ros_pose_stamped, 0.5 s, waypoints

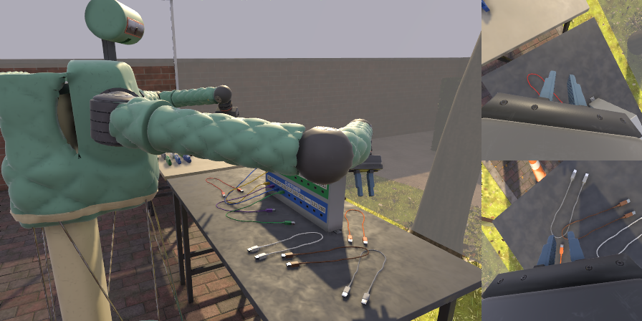R 807 -345 200, -16 -49 -86, -96 29 1, 24. L 577 460 294, 27 41 -87, 83 -56 0, 24. Base. Camera 151 -1140 590, 28 92 -28, 96 -29 -2
right_pose: {position: {x: 0.8071, y: -0.3450, z: 0.2004}, orientation: {x: 0.574, y: -0.773, z: 0.156, w: 0.218}}
right_gripper: {position: 0.0242}
left_pose: {position: {x: 0.5769, y: 0.4597, z: 0.2936}, orientation: {x: -0.853, y: -0.455, z: -0.226, w: 0.121}}
left_gripper: {position: 0.0238}
base: {forward: 0.0000, left: 0.0000, turn_left: 0.000}

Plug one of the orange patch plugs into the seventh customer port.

right_pose: {position: {x: 0.8511, y: -0.3136, z: 0.0835}, orientation: {x: 0.459, y: -0.847, z: 0.130, w: 0.235}}
left_pose: {position: {x: 0.5609, y: 0.5131, z: 0.3136}, orientation: {x: -0.819, y: -0.513, z: -0.219, w: 0.138}}
